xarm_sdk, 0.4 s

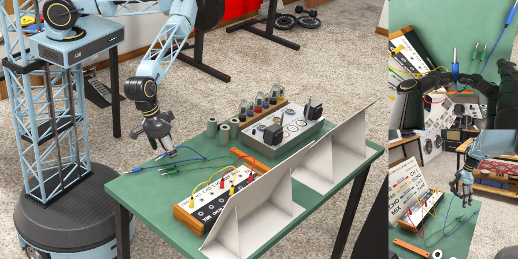R 692 -146 147, 31 20 -93, -81 56 -15, 6, tips 0 -11 156, 30 99 175, 0 18 159, -30 95 176. Base. Camera 1485 -1294 1184, -43 71 -55, 83 55 5
arm.set_servo_cartesian([691.6, -145.6, 146.9, -170.7, 19.8, -121.3])
arm.set_gripper_position(32)
arm.move_thumb(0.0, -11.0, 156.1)
arm.move_index(30.3, 99.0, 174.9)
arm.move_middle(0.0, 18.0, 158.5)
arm.move_ring(-30.3, 95.0, 176.0)
base.move(0.0, 0.0, 0.0)

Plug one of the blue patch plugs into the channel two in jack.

arm.set_servo_cartesian([757.1, -145.4, 185.0, -167.0, 33.5, -132.4])
arm.set_gripper_position(3)
arm.move_thumb(0.0, 3.6, 146.7)
arm.move_index(30.3, 99.5, 174.9)
arm.move_middle(0.0, -6.2, 144.8)
arm.move_ring(-30.3, 94.7, 176.1)
